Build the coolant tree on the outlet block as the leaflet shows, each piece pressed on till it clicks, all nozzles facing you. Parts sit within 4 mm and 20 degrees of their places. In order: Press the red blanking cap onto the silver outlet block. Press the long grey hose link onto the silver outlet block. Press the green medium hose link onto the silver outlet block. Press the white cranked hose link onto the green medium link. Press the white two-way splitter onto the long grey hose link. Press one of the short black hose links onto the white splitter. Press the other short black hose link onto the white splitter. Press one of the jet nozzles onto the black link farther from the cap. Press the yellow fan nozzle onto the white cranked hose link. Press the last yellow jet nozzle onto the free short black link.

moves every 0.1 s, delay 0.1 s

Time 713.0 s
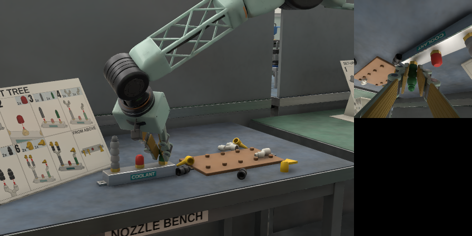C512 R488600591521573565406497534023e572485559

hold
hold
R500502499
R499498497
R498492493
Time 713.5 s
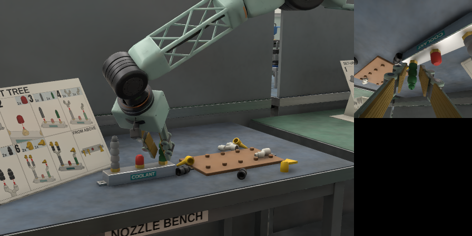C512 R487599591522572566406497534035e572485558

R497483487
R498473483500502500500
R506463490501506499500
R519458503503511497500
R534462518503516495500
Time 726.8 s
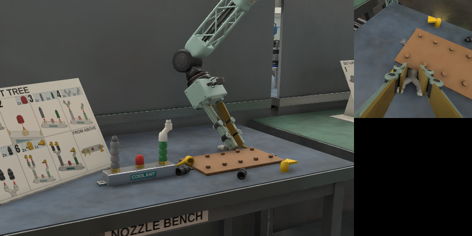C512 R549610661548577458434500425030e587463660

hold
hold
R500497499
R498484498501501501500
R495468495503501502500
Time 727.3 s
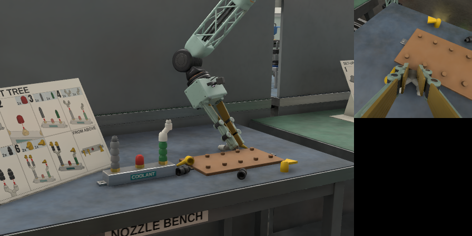C512 R549609660548577458434500425024e587463660

R487457488507501505500
R479455479511502508500
R472457471514502510500
R467459467515502511500
R463463464515503512500
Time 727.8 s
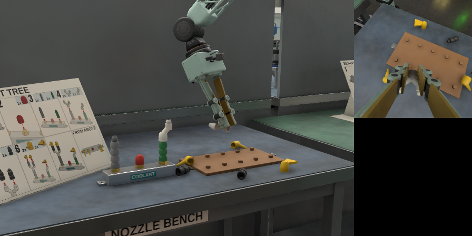C512 R539588651536589471431504428024e591437648

R461466463516503513500
R460470461516503514500
R460473460517503514500
R459477459517504514500
R458480459517504514500
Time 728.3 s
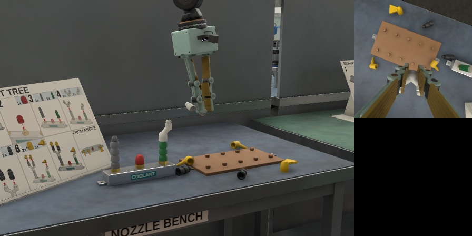C512 R519571631514599497426508434024e596414621

R458483458517503514500
R458486458518503515500
R457488458518503515500
R457491458518503515500
R457495459518503515500
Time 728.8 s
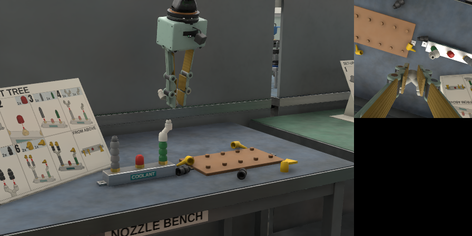C512 R497563609491596525419508441024e597409593

R457498458518503515500
R456502457518502515500
R455506457518502515500
R456513459518503515500
R459518461518503515500
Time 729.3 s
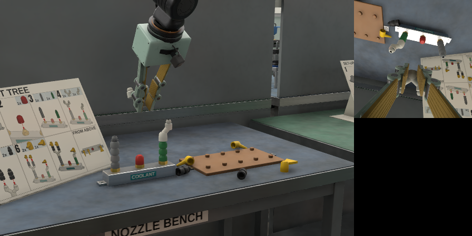C512 R474563587474581552414505449024e591423566

R465524467516501514500
R473527475514500512500
R482529485510500509500
R489528492507499506500
R496518498504499504500
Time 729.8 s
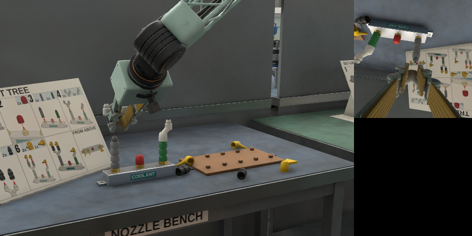C512 R460576572465563569412502453024e583453546

R499508501
hold
hold
hold
hold
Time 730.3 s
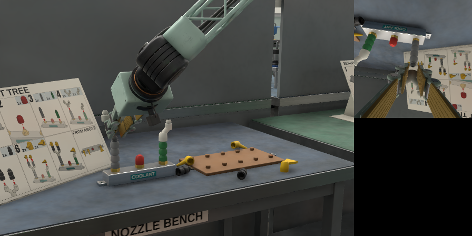C512 R459579572462560570412500452024e582458544

hold
R500500501
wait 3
R500506501501499500500
R501511501
R501514501
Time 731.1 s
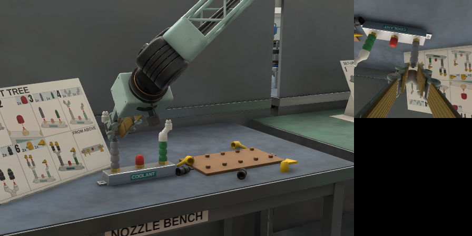C512 R460580573462560570412501452024e582459544

R501512500
R500512501499500499500
R499512502497500498500
R499512502496500498500
R499514503495499498500
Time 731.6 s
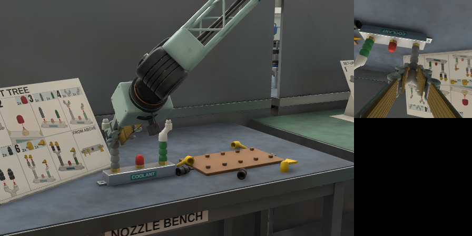C512 R459585573462561570412501452024e581463544

R499514503
R499512503497500498500
hold
hold
R500507501499499499500
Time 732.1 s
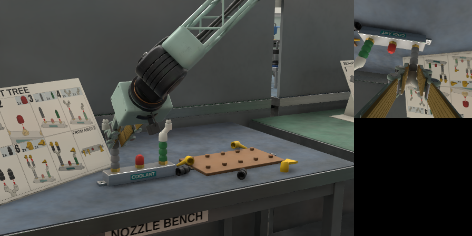C512 R459586573463562569412500452024e580462545

R501503500500499499500
R501500499500500500500
R501498499500500500500
R501497499
hold
